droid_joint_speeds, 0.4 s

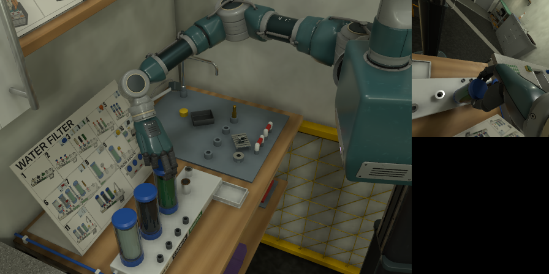R joints 87 38 -105 82 128 -71 -93, 502 -86 190, 0 0 -100, -58 81 0, 51, tips 15 14 125, 24 80 126, 6 80 126, -10 40 60, -21 39 55. Torso joints 852. Base. Camera 283 708 962, 10 -76 -64, -99 -12 -2

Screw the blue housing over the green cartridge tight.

[0.28, 0.41, -0.43, 0.74, -0.53, 1.33, 1.89, 0.62, 0.000, 0.000, 0.000, 0.000, 0.000, 0.000, 0.000, 0.000, 0.000, 0.000, 0.002, -0.004, -0.001, 0.003, -0.005, 0.002, 0.000, 0.000, 0.000]
